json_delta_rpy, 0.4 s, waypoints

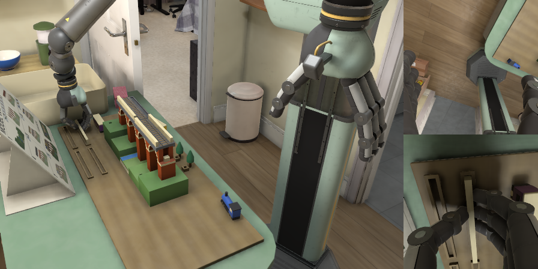R 431 -628 37, -7 3 -100, -94 34 8, 2, tips 0 -10 144, 23 10 146, 0 10 146, -23 9 147. L 563 252 444, 0 0 -100, 0 -100 0, 126, tips 0 76 145, 23 -74 147, 0 -74 147, -23 -74 147. Base. Camera 1055 432 729, -66 -54 -53, -65 76 2

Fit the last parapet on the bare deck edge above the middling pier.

{"right": {"position": {"x": -29.6, "y": 37.3, "z": 119.2}, "rotation": {"roll": -0.4, "pitch": 0.0, "yaw": -25.1}, "grip": 0.00, "thumb": {"thumb_x": 0.0, "thumb_y": 19.7, "thumb_z": -10.6}, "index": {"index_x": 0.0, "index_y": -11.6, "index_z": -5.0}, "middle": {"middle_x": 0.0, "middle_y": -9.7, "middle_z": -4.6}, "ring": {"ring_x": 0.0, "ring_y": -11.6, "ring_z": -5.0}}, "left": {"position": {"x": -0.2, "y": 0.1, "z": 0.1}, "rotation": {"roll": -0.1, "pitch": 0.0, "yaw": 0.0}}, "base": {"forward": 0.2, "left": -0.1, "turn_left": 0.0}}
